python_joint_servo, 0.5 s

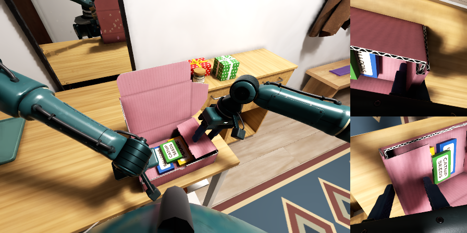R joints 67 42 -76 103 86 -73 36, 446 -93 879, -1 39 -92, -37 86 36, 52. L joints 97 23 -127 127 54 -76 137, 364 117 830, 37 16 -92, -39 92 0, 9. Torso joints 382. Base. Head 0 45. Camera 111 -1 1312, 71 0 -71, 0 -100 0
right.servo_j([1.165, 0.726, -1.321, 1.796, 1.494, -1.280, 0.621])
right.gripper.move(0.052)
left.servo_j([1.685, 0.400, -2.210, 2.214, 0.951, -1.322, 2.392])
left.gripper.move(0.009)
torso.move(0.382)
base.move(0.000, 0.000, 0.000)
head.move(-0.001, 0.785)

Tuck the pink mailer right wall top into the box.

right.servo_j([1.158, 0.717, -1.320, 1.806, 1.487, -1.267, 0.639])
left.servo_j([1.683, 0.400, -2.213, 2.208, 0.947, -1.316, 2.387])
left.gripper.move(0.005)
base.move(0.000, 0.000, -0.001)
head.move(-0.002, 0.785)
